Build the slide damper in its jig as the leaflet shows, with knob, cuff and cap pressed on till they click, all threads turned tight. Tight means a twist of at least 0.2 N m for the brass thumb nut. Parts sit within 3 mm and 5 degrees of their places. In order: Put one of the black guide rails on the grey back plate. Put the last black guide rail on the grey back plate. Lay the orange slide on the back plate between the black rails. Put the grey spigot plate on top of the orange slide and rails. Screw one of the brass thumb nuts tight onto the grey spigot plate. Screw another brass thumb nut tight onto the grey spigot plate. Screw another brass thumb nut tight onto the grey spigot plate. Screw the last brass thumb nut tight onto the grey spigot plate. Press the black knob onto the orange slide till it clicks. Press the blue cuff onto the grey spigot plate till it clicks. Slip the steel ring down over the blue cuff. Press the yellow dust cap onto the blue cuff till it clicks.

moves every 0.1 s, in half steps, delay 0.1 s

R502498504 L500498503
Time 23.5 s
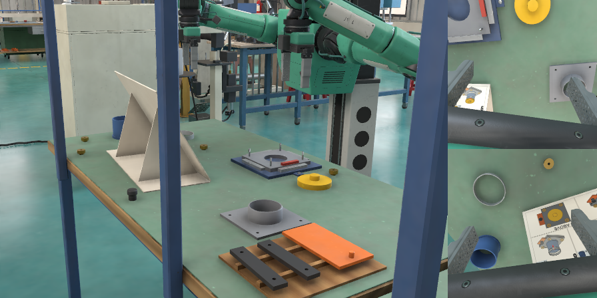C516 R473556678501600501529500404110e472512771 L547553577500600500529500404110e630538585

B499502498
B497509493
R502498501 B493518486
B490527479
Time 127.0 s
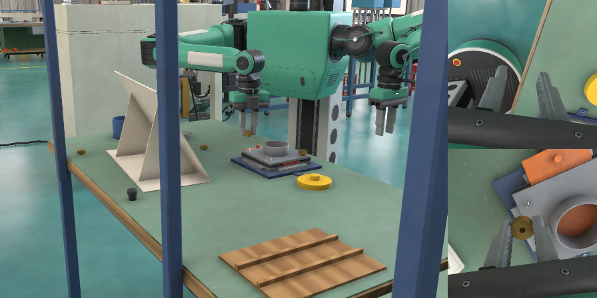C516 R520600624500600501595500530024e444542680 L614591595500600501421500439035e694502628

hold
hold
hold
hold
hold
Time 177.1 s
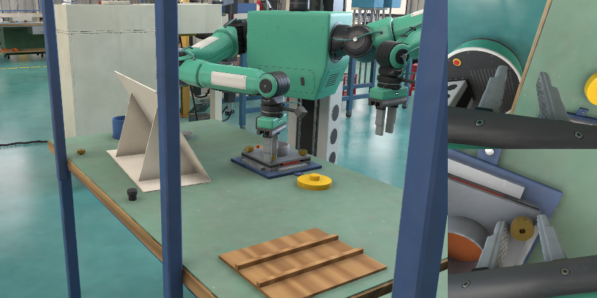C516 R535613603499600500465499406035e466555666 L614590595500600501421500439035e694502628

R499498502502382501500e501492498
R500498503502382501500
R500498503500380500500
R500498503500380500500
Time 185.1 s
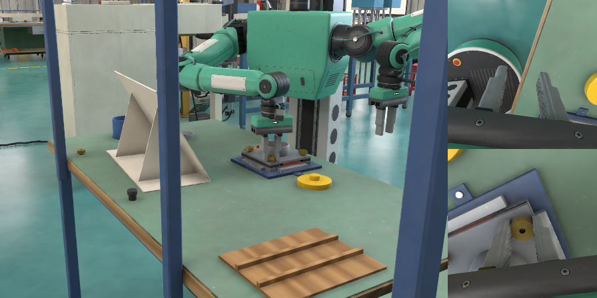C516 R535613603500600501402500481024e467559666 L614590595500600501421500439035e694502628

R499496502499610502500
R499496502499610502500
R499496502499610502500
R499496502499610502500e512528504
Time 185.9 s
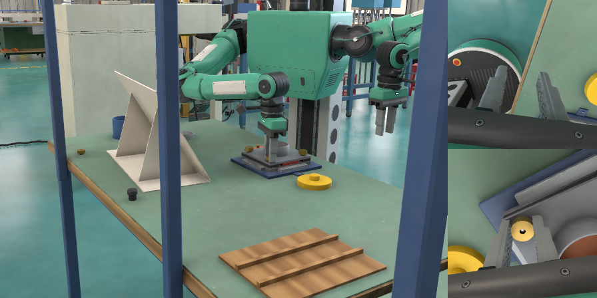C516 R535613603500600501479499598024e470569668 L614591595500600501421500439035e694502628

hold
R500498503499504502500
hold
hold
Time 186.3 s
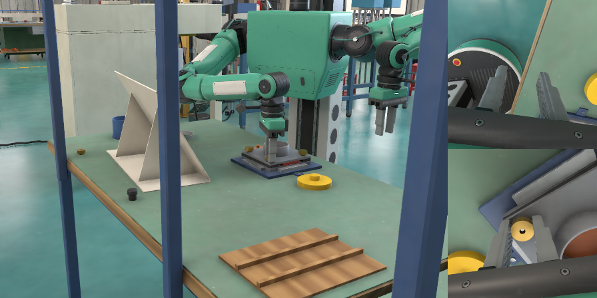C516 R535613603499600501484499599024e470569668 L614591595500600501421500439035e694502628

R500498503500502500511
hold
hold
hold
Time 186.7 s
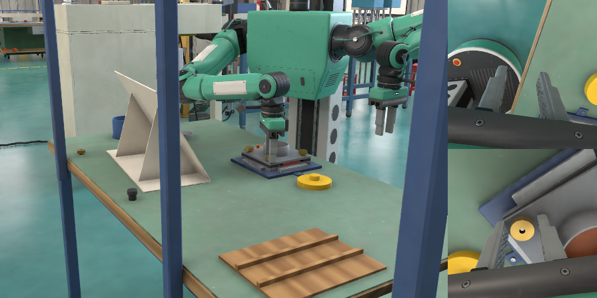C516 R535613603499600501484499599035e470569668 L614591595500600501421500439035e694502628

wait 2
R499470502
R496442505498502499500e490460490
R488430516498506499500e472442494
R473434530498512499500e456440505
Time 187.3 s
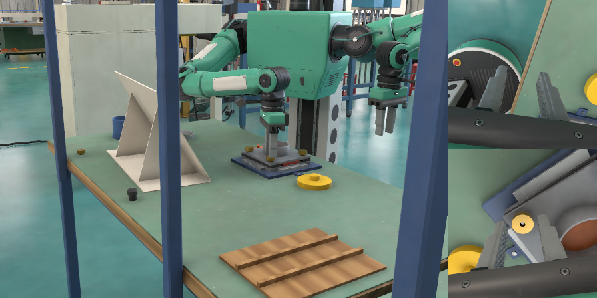C516 R535609603499600501485499599035e469565667 L614591595500600501421500439035e694502628

R452446549501520498500e437452526
R434460566501526498500e426472543
R423472575500528500500e421488557
R422478577500528500517e414472566
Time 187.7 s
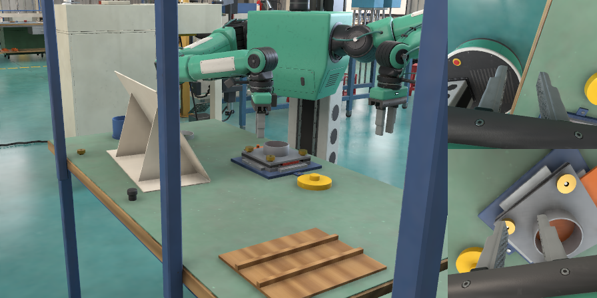C516 R526596612500600500499500600035e456556672 L614590595500600501421500439035e694502628

R422482579501530498500e418472571
R423482578501530496500
R423486578499528494500
R420488578500528493500
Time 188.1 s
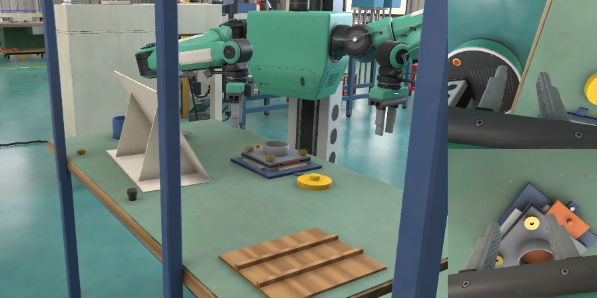C516 R509592628501600499520500598052e438551688 L614591595500600501421500439035e694502628

R422488577499528492500
R423488575499526492500
R422488577498526493500
R423488575496526492500
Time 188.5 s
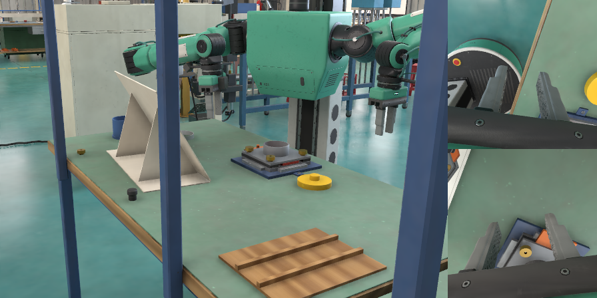C516 R492589643507600497540500592052e424553710 L614590595500600501421500439035e694502628

R421488574496526492500
R421490574496526492500
R420492573495526494500
R417490573495526494500
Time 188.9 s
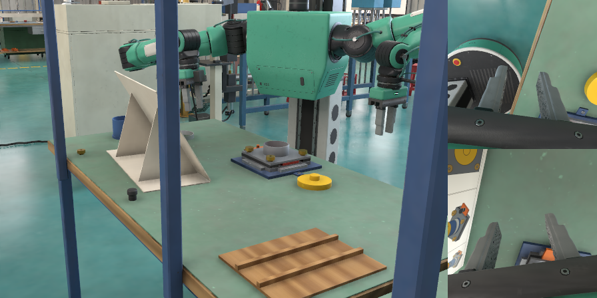C516 R475587658512599492557500582052e416552737 L614590595500600501421500439035e694502628

R418490569495524494500e500474629
R416490567495524494500
R412492562495524494500
R407494556495524494500
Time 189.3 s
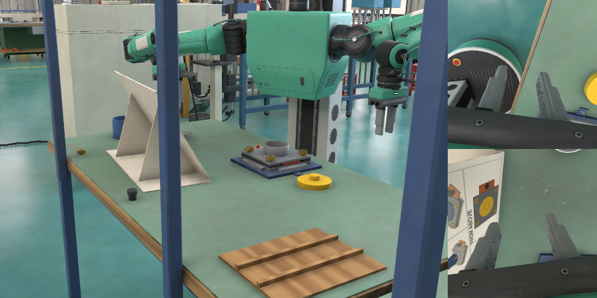C516 R457585673515598485571500570052e415548766 L614590596500600501421500439035e694502628

R403500541494522495500
R399506523494522495500
R397510499492522497500
R398516480492522497500
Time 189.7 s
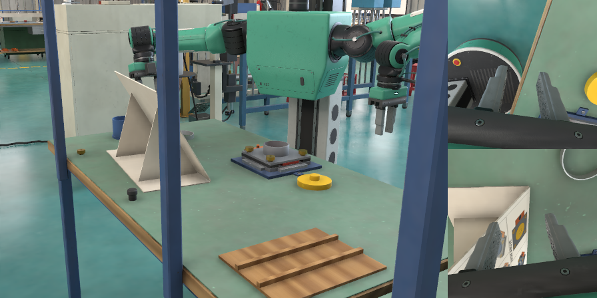C516 R436585681516596478582499557052e419544785 L614590596500600501421500439035e694502628

R402522465492522497500
R405524453492522497500
R410528447494522498500
R411532445497522500500e485518442
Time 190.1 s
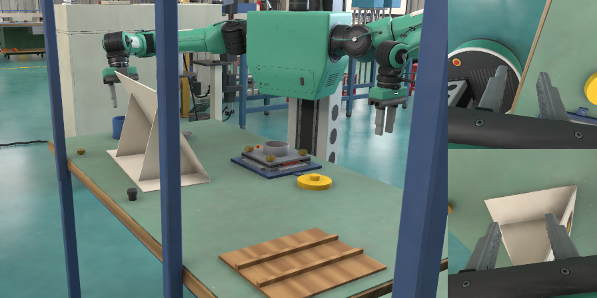C516 R414590674515594471590499543052e418546782 L613590596500600501421500439035e694502628

R415534443499522502500
R418538440499522502500
R425546440499520502500
R435550443499518502500
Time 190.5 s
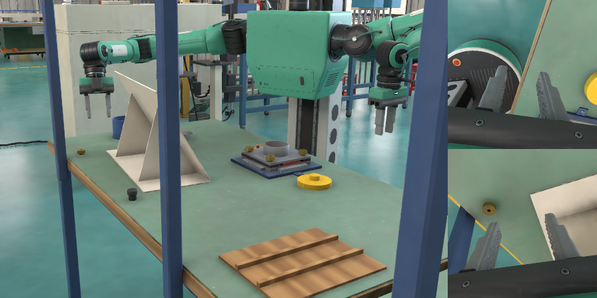C516 R396597662511594467596499528052e416550769 L613590596500600501421500439035e694502628

R455550453500516503500
R474544464500514503500
R491524481
R499508494
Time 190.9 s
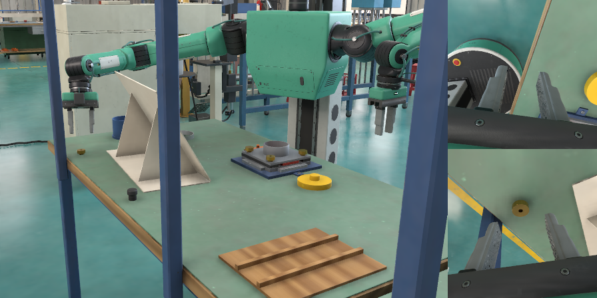C516 R385608651506594466599499516052e415556757 L613590595500600501421500439035e694502628

hold
R503498500
hold
hold
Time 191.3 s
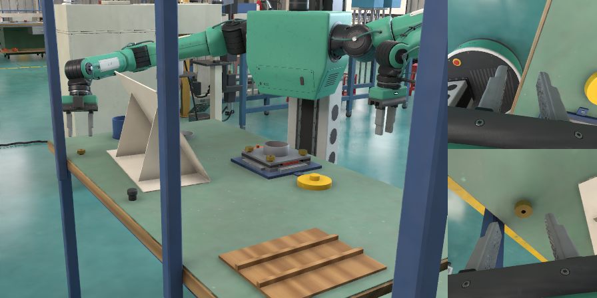C516 R385609651505594466599500515052e415556757 L614590596500600501421500439035e694502628

R503496500
R504496498
hold
hold
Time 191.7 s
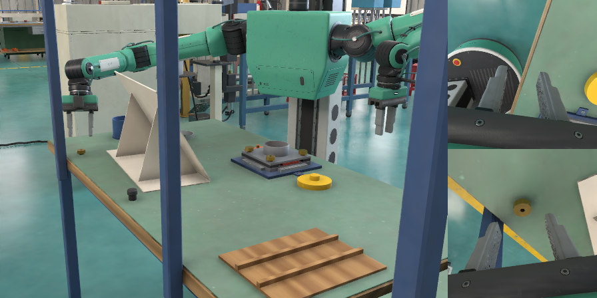C516 R385609650505594466599500516052e415556756 L614590596500600501421500439035e694502628

hold
R502516494
R504536488
R503544485
R501540488
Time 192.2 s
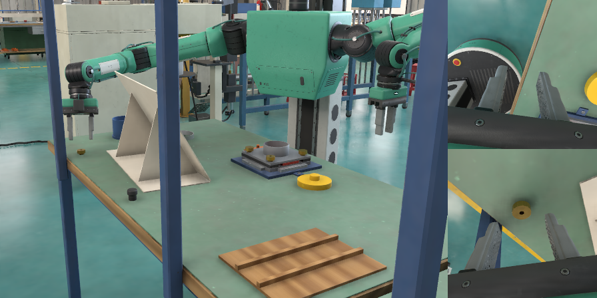C516 R386613648506594466599500516052e416558755 L614590596500600501421500439035e694502628

R503536490
R501526491
R501514496
hold
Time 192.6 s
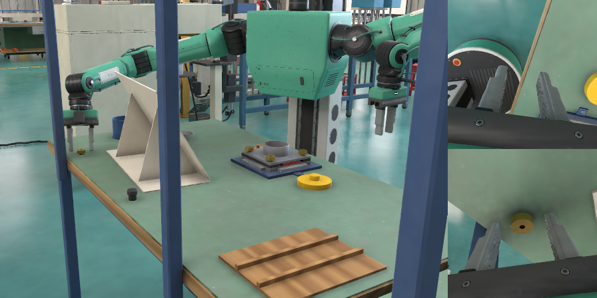C516 R386621646506594466599500516052e416561751 L613590596500600501421500439035e694502628

hold
R502496501500500500460
R502498501500500500460
R502498501500500500460
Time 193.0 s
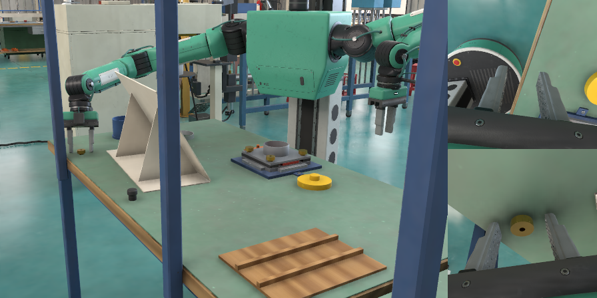C516 R386621646505594466599500516046e417561751 L613590596500600501421500439035e694502628

R500498503500500500475
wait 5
R500498503
hold
hold
hold
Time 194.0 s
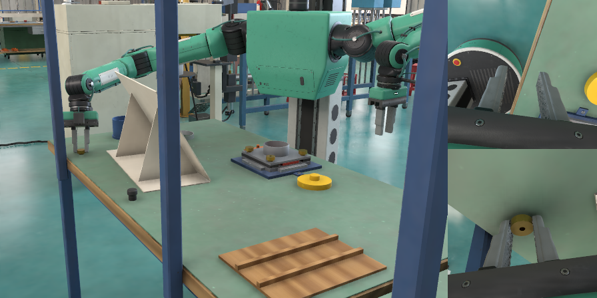C516 R386621646506594466599500516024e417561751 L613590596500600501421500439035e694502628

R507476518500488500500
R516454536500472500500
R532442558500448500500
R547446574500428500500
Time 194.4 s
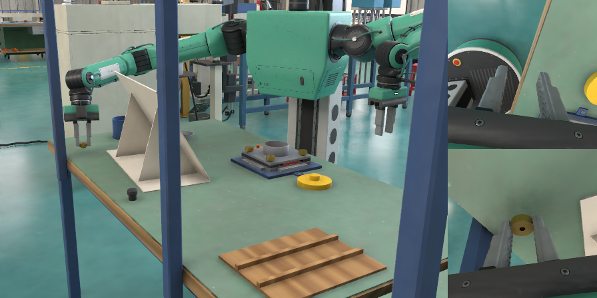C516 R388615651510594467596500530024e416559755 L613590595500600501421500439035e694502628

R559452583500420500500
R565458584501418498500
R569462585501418498500
R571464586501418498500
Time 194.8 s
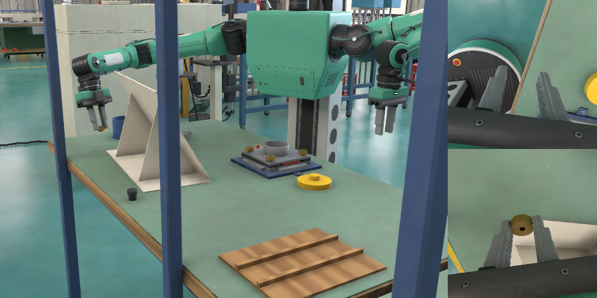C516 R400606668526594478564500577024e416554767 L614590596500600501421500439035e694502628

R572466585501418498500
R576468583501416498500
R578470580503416500500e505474534
R580472576503418500500e506478532
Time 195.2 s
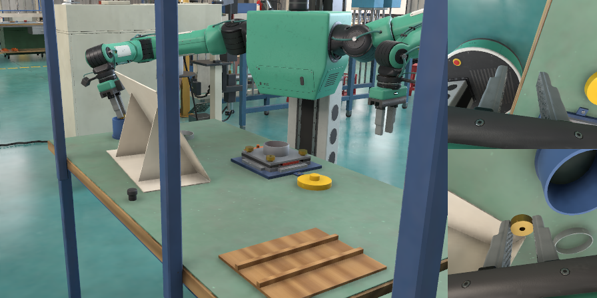C516 R415599686534594497508500600024e418550778 L613590596500600501421500439035e694502628

R582474570500416500500e507486528
R584478564501418498500e506492519
R591482555501418498500e502496507
R594486541501418498500e497500490
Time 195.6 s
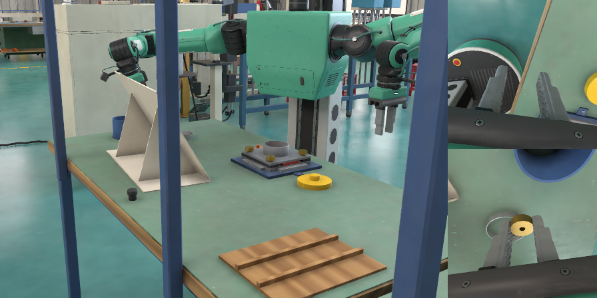C516 R432594701529594517450500586024e419546784 L614590596500600501421500439035e694502628

R599492528500416500500
R600494516500416500500
R599498500503418500500e480524426
R599502486501418498500e476506401
